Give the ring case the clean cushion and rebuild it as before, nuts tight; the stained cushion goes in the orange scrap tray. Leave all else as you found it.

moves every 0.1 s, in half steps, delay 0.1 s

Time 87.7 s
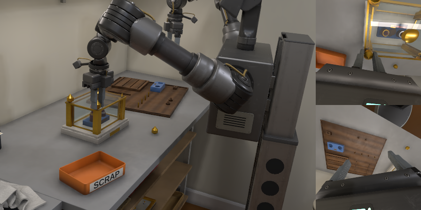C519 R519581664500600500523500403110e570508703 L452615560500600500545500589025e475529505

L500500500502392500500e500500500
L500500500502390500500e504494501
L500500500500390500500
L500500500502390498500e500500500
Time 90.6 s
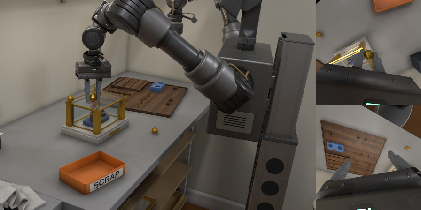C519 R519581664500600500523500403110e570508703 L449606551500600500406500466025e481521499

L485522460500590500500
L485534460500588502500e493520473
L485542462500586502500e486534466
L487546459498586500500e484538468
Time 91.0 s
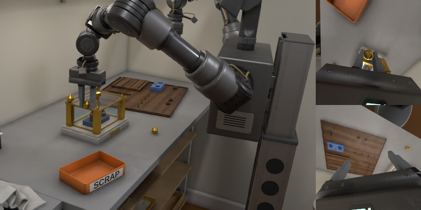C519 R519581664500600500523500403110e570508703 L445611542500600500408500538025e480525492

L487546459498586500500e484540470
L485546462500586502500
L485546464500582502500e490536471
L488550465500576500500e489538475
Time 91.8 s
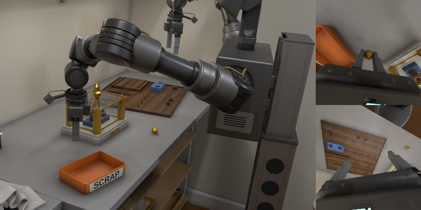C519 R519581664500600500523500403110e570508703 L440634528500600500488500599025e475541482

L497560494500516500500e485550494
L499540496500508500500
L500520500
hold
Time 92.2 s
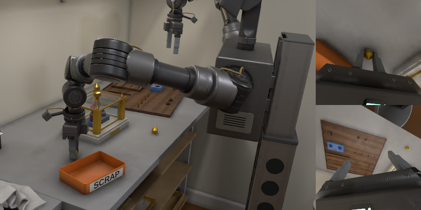C519 R519581664500600500523500403110e569508703 L439647526500600500502500600025e472552481

hold
hold
L500500500500500500521
hold
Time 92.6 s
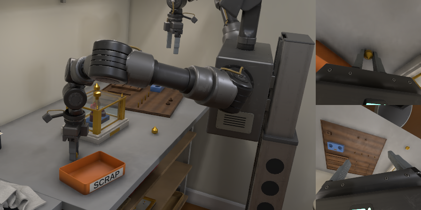C519 R519581664500600500523500403110e569508703 L439648526500600500502500600025e472552481

hold
hold
L500496500
L500474500
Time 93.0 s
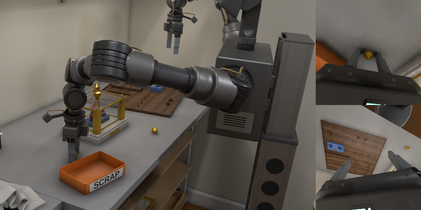C519 R519581664500600500523500403110e569508703 L439648526500600500502500600046e472552481

L500448502
L501424508500506500500
L502412516500514500500
L502404530500526500500
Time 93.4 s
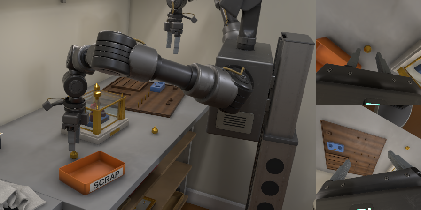C519 R519581664500600500523500403110e569508703 L439636527500600501506500600046e473547480

L504404544500536500500
L503410554498542500500e513436553
L501416558498548500500e514438561
L502432564500552500500e510450561
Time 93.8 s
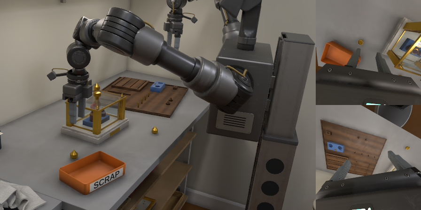C519 R519581664500600500523500403110e569508703 L440616537499600500533500594046e477534487

L505452568500554500500
L503474572500560500500
L502490578500564500500
L502498582500566500500
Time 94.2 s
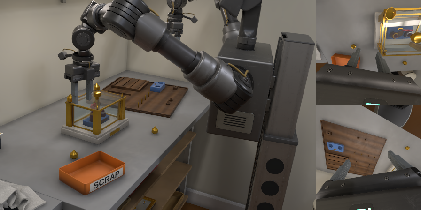C519 R519581664500600500523500403110e569508703 L441606552500600500570500572046e478525501

L503500584500568500500
L505502584500570500500
L505502584500570500500
L503500584500570500500
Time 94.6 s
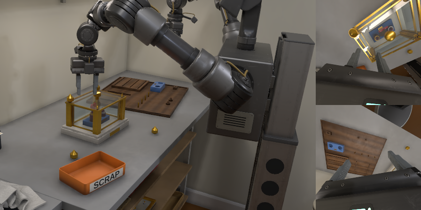C519 R519581664500600500523500403110e569508703 L442606571500600500596500528046e478524518

L503500586500570500500
L503500586500570500500
L505500584500570500500
L505500584500568502500
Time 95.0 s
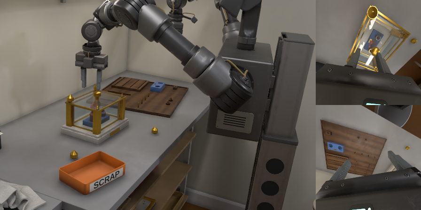C519 R519581664500600500523500403110e569508703 L442607589500600500597499475046e482524537

L502500582500566502500
L501500574500560500500
L502500562500552500500
L502500544502538500500
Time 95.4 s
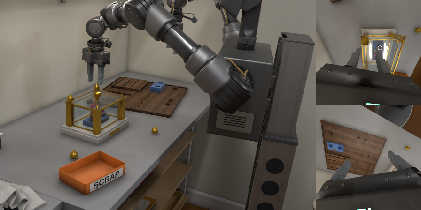C519 R519581664500600500523500403110e569508703 L443607606500600499575500434046e488526556

L502500528502524500500
L500500514502512500500
L501500504500504500500
hold
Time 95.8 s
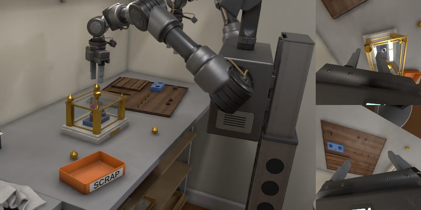C519 R519581664500600500523500403110e569508703 L443607612500600500563500423046e491529562

hold
hold
hold
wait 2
L500504500500518500500
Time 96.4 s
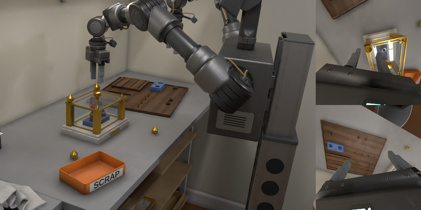C519 R519581664500600500523500403110e569508703 L443607612500600500563500423046e491529563

L500508498500536502500
L500510498500542502500
L500512498500538500500
L502524498500526498500
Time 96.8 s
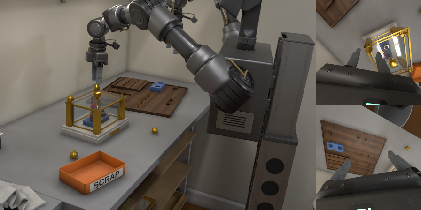C519 R519581664500600500523500403110e569508703 L443608612499600500543500410046e492528562

L502534500
L500536500500502500500
L500528500e488518498
L500516498
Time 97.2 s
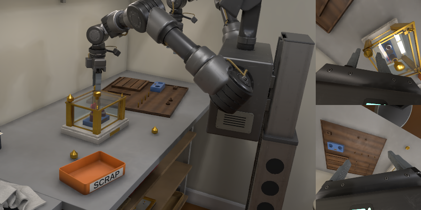C519 R519581664500600500523500403110e569508703 L444616612500600500535500406046e489531562

hold
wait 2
L500500500500500500470
hold
hold
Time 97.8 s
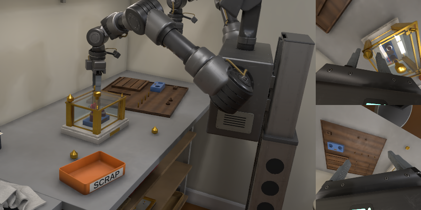C519 R519581664500600500523500403110e569508703 L443616611500600500535500406040e489532562

hold
hold
hold
L502498498500494500500
L502498498500484500500
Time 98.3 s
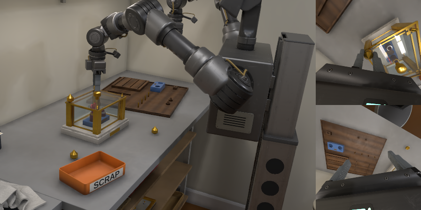C519 R519581664500600500523500403110e569508703 L443616612500600500535500406025e489532562

L502498500500482500500
L502498500500488500500
hold
hold
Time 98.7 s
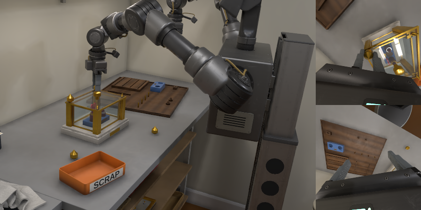C519 R519581664500600500523500403110e569508703 L443616612500600500543500410025e488532562

L500498500500454500500
L500498500502410500500e484526498
L500498500502392500500
L500498500502390500500
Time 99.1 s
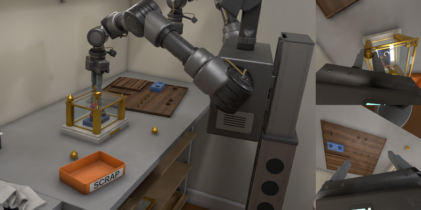C519 R519581664500600500523500403110e570508703 L443616611500600500570500428025e487535562

L500498500502392500500
L500498500502392500500
L498498500500392500500e496512502
L498498500500394500500e500502502
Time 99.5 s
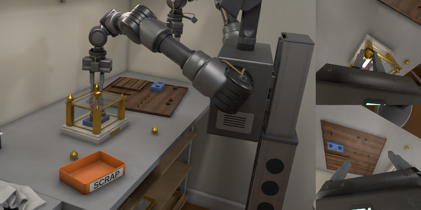C519 R519581664500600500523500403110e570508703 L444616611500600500599500511025e484540562

L498498500500392500500e502498500
L498498500500392500500e502498498
L496498501500390500500e502498498
L496498501500392500500
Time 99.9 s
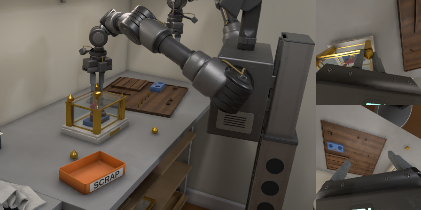C519 R519581664500600500523500403110e570508703 L444616612500600500561500579025e485540563

L496498499500392502500e498504498
L496498499500392502500e499496494
L496498499500392500500e501498496
L496498499500392500500e502500498
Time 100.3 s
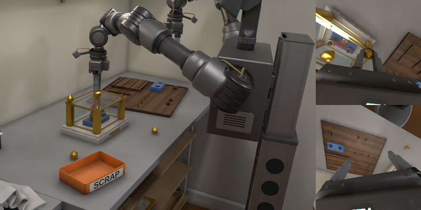C519 R519581664500600500523500403110e569508703 L444616612500600500484500599025e484541563

L496498497500392500500e501496496
L498498496500392502500e499496496
L498498496500392502500e498500496
L498498496500390500500e500500498
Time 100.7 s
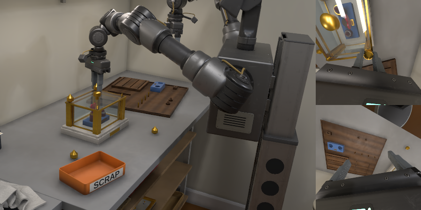C519 R519581664500600499523500403110e570508703 L444616612500600500424500566025e485540563

L498498496500392500500e500502498
L499498494500394500500e498500496
L499498494500392500500e499496496
L499498494500392500500e499498496
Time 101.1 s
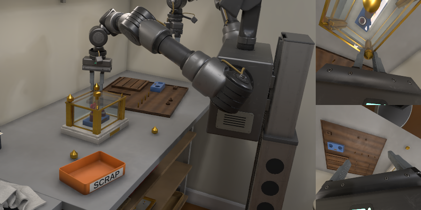C519 R519581664500600499523500403110e569508703 L444616612500600500402500481025e484540563

L499498494500392500500e499498496
L501498496500398500500e501494496
L501498496500436500500
hold
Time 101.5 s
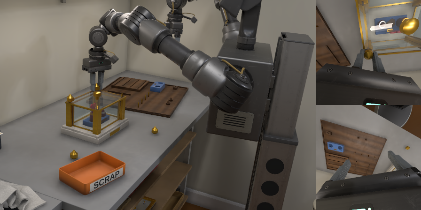C519 R519581664500600499523500403110e569508703 L443616612500600500437500423025e485540563

hold
L501498496500500500500
L502498498
hold
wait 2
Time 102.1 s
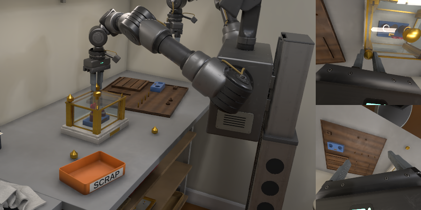C519 R519581664500600500523500403110e569508703 L443616612500600500446500416025e485540563

L502498500500500500500
hold
hold
hold
L502500500500500500500
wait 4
L502498498500508500510
L501498496500522500508
L501498496500556500500
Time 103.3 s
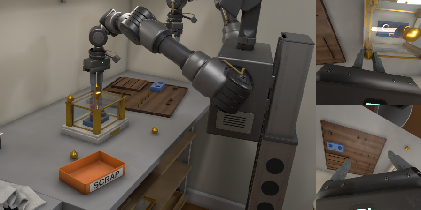C519 R519581664500600500523500403110e570508703 L443616612500600500442500419027e485540563

L502498498500590500500
L500500500500608500500
L500502500500610500500
L500500500500610500500e506488497
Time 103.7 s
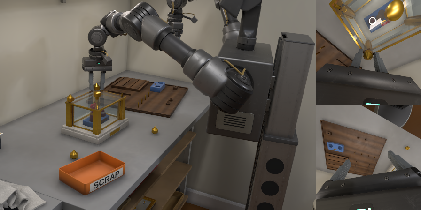C519 R519581664500600500523500403110e570508703 L443616612500600500404500472033e486537562

L500500498500608500500e502496500
L500498498500610502500e498500500
L500498500500610502500e500498500
L500500500500610500500e500500502
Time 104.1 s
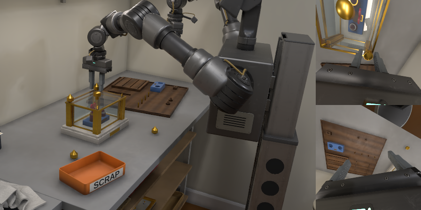C519 R519581664500600500523500403110e570508703 L443616611500600500414500551033e486535561

L500500500498610500500e500504502
L500500500500612500500
L500500500500610500500e500500500
L500500498500610502500e498502498
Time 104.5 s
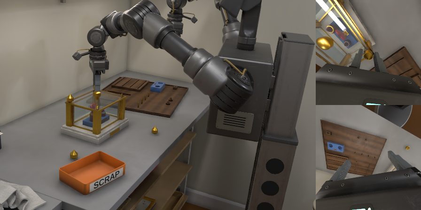C519 R519581664500600500523500403110e569508703 L443616611500600500480500598033e487535562

L500500500500608502500e500500498
L500498500500610500500e502498500
L502500500500610500500e498500502
L502500500500610500500e498500500
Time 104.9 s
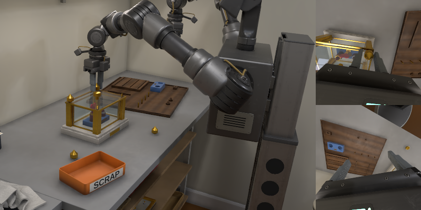C519 R519581664500600500523500403110e570509703 L443616611500600500558500582033e487535561

L500500500500610500500e500498500
L500500500500610500500e502498502
L500500500500608500500e502500500
L500500500500608502500e500500500
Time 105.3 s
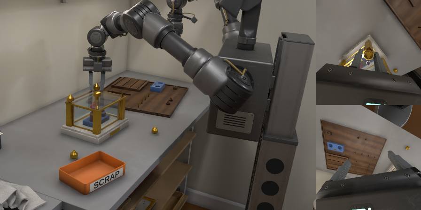C519 R519581664500600500523500403110e570509703 L444616612500600500600500503033e487535561

L500498498500610502500e498500500
L500498498500612500500e500498500
L500500500500610500500
L502502500498610500500
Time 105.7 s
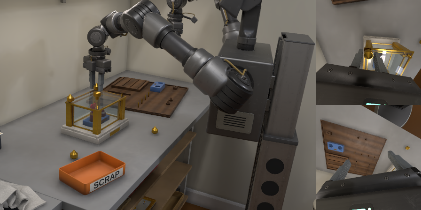C519 R519581664500600500523500403110e570508703 L443616611500600501577500436033e487535561

L502500500498604500500
L500498500500564500500
hold
hold
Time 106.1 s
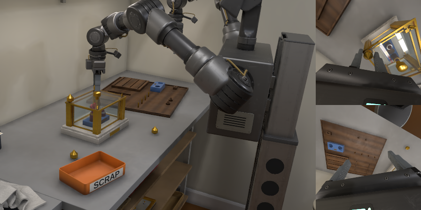C519 R519581664500600500523500403110e570508703 L443616612500600500528500404033e489531562

L500500498500500500500
L502500500
L502500500500498500487
L500500500500492500500
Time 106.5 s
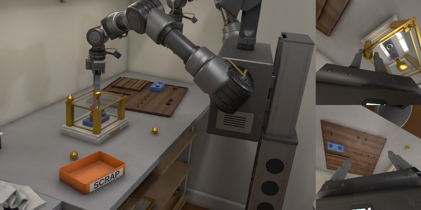C519 R519581664500600500523500403110e570508703 L444616612500600500528500404033e489531562

L500500500500480500500
L500500500500446500500
L500500498500410500500
L500500498502394500500e482526498
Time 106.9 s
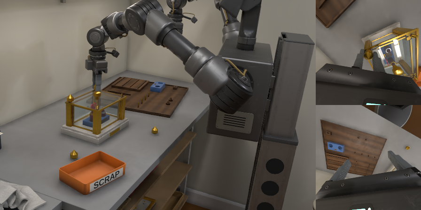C519 R519581664500600500523500403110e570508703 L443616612500600500563500422025e488533562

L500500498502392500493
L500500498500390500504
L500498498500390500500
L500498500500390500500
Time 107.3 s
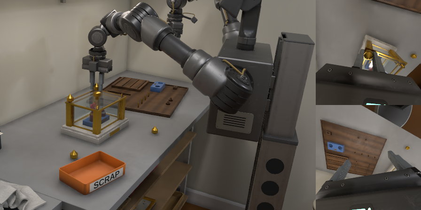C519 R519581664500600500523500403110e570508703 L444616612500600500598500482024e486537562

L500498500500388500500e496512502
L500500500500392500500e500500498
L498500500500390500500e502500498
L498500498500390500500e502498498
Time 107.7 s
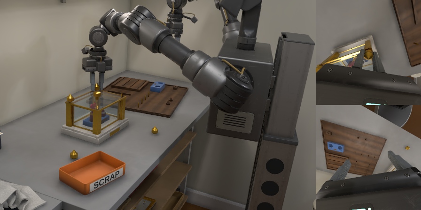C519 R519581664500600500523500403110e569508703 L444616612500600500573500568024e485540563

L498500498500390500500e500498498
L498500498500392500500e500500498
L498500498500390500500e500500500
L498500498500388500500e500500500
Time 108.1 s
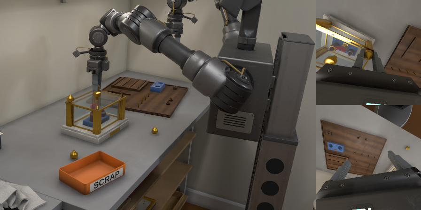C519 R519581664500600500523500403110e570508703 L444616612500600500500500600024e485540562

L498500498500388500500
L500500498500392500500e498506500
L500500498500392500500e502496498
L500500498500390500500e502496498
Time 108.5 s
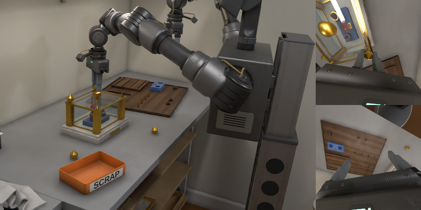C519 R519581664500600500523500403110e569508703 L444616612500600500434500575023e484541563

L500500498500388500500e500498498
L500500498500390500500e500498498
L500500498500390500500e500498498
L500500498500392500500e500500498
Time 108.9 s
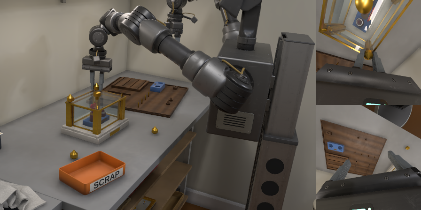C519 R519581664500600500523500403110e570508703 L444616612500600500400500502023e485540563

L500500498500390500500e500500498
L500500498500390500500e500500498
L500500498500398500500e500500498
L500500498500436500500
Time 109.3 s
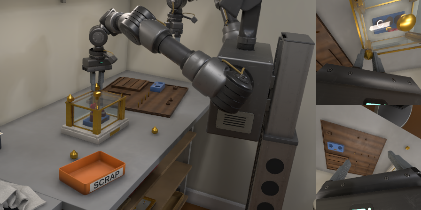C519 R519581664500600500523500403110e569508703 L444616612500600500430500429023e485540563

hold
hold
hold
L500500498500506500510
L500500498500520500500
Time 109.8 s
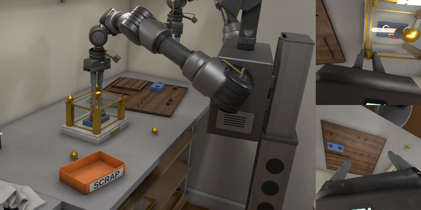C519 R519581664500600500523500403110e569508703 L444616612500600500444500417023e485541563

L500500498500556500500
L500498500500590500500
L500498500500606500500
L502500500500612500500
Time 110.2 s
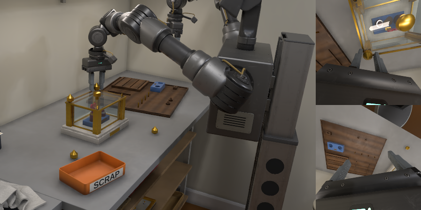C519 R519581664500600500523500403110e569508703 L443616611500600500412500452033e486537562

L500500500500610500500
L500500498500608500500e501494496
L500498500500610502500e498502496
L500500500500610500500e498504498
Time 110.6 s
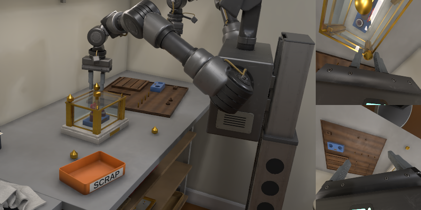C519 R519581664500600500523500403110e569508703 L444616611500600500403500523033e487535562

L500500500500612500500e500500500
L500500500500610500500e500498500
L500500498500610500500e502498500
L500500500500610500500e502498500
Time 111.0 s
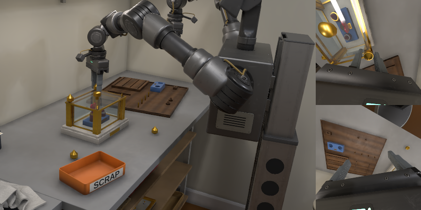C519 R519581664500600500523500403110e569508703 L443616612500600500451500587033e487535562

L500500500500610502500e500498500
L500498500500608502500e498500500
L500498500500610500500e500500500
L500500500500612500500e500500500
